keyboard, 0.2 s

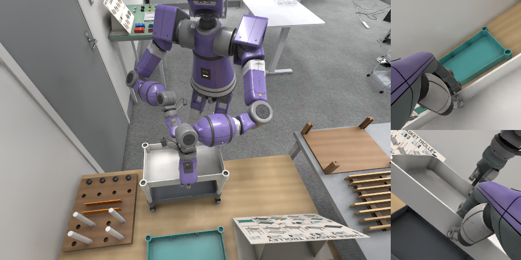R -66 735 512, 10 96 -27, 30 -29 -91, 0, tips 16 39 124, 22 53 126, 5 51 123, -13 48 121. L -43 727 333, -4 98 19, -12 -20 97, 0, tips 15 -42 124, 23 -54 125, 6 -54 125, -10 -44 55. Base. Camera 989, 0 77 63, 100 0 0

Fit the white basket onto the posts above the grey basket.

R> d33 w3 L> d33 r1 w4 thumb -1 0 1 index 0 -1 1
